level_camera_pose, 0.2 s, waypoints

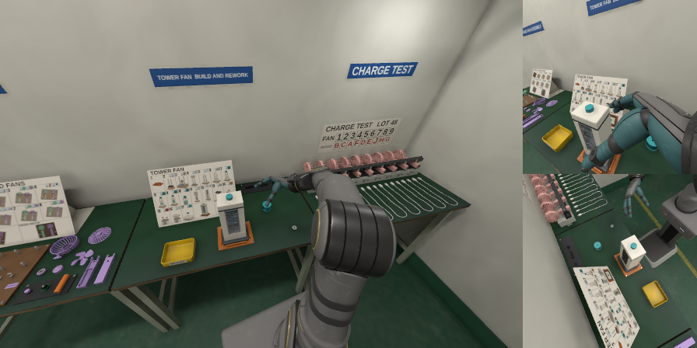R 3 443 464, -72 64 -28, -36 0 93, 81, tips 13 -10 103, 20 89 104, 6 90 105. Base. Camera 775, 0 60 80, 100 0 0
R501611366428564472464500593081t500500500i500500500m500500500 B500500500

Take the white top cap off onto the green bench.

Rm499500500 B535542471
